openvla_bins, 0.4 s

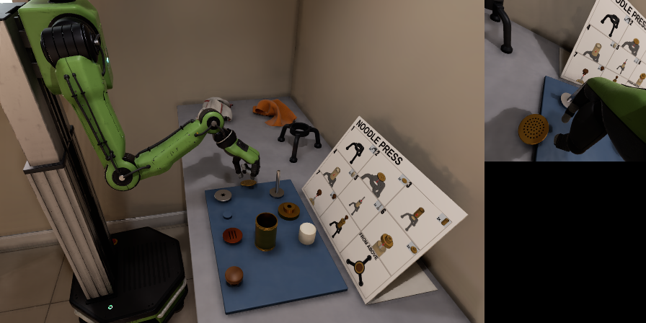R 15 44 1027, -1 82 58, 98 10 -14, 11, tips 15 28 124, 15 65 126, 6 43 74, -10 40 66. Base. Camera 701, 0 -81 -58

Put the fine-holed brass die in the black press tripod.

130 127 138 119 109 114 119 129 109 128 128 147 128 128 128 128 128 128 128 128 128 128
